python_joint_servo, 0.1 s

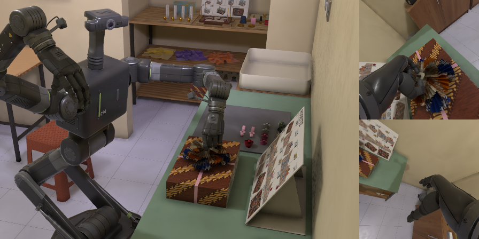R joints 19 125 28 74 120 -96 1, 353 -484 481, 0 0 -100, 100 0 0, 96, tips 15 -12 123, 21 106 124, 4 106 125, -13 107 122, -28 104 102. L joints 96 25 -78 82 99 -66 -20, 549 -1 128, 0 0 -100, -26 97 0, 10, tips 17 -29 107, 18 -63 108, 7 -44 68, -10 -42 60, -21 -41 55. Torso joints 199. Base. Camera 1149 -1321 977, -43 78 -45, 87 49 1
right.servo_j([0.326, 2.174, 0.487, 1.290, 2.096, -1.669, 0.025])
right.gripper.move(0.096)
right.move_thumb(0.015, -0.012, 0.123)
right.move_index(0.021, 0.106, 0.124)
right.move_middle(0.004, 0.106, 0.125)
right.move_ring(-0.013, 0.107, 0.122)
right.move_little(-0.028, 0.104, 0.102)
left.servo_j([1.678, 0.430, -1.356, 1.429, 1.720, -1.155, -0.344])
left.gripper.move(0.010)
left.move_thumb(0.017, -0.029, 0.107)
left.move_index(0.018, -0.063, 0.108)
left.move_middle(0.007, -0.044, 0.068)
left.move_ring(-0.010, -0.042, 0.060)
left.move_little(-0.021, -0.041, 0.055)
torso.move(0.199)
base.move(0.000, 0.000, 0.000)

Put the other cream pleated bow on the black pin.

left.servo_j([1.670, 0.429, -1.358, 1.430, 1.713, -1.148, -0.344])
left.gripper.move(0.008)
left.move_thumb(0.017, -0.030, 0.106)
left.move_index(0.018, -0.060, 0.107)
left.move_middle(0.007, -0.044, 0.069)
